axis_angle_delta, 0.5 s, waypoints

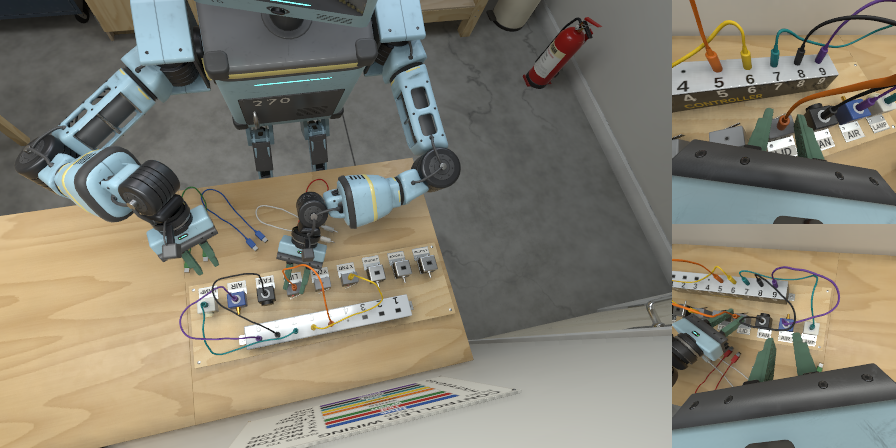R 499 -241 1096, 46 18 -87, 35 -94 -1, 24. L 549 -68 934, 69 -32 -65, -41 -91 1, 31. Base. Camera 706 -73 1847, -31 14 -94, 19 98 9

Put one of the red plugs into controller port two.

right position: -5.2 6.8 2.0; rotation: -0.48 0.03 0.88 32.2
left position: -7.0 3.2 6.5; rotation: 0.41 0.32 -0.85 4.0
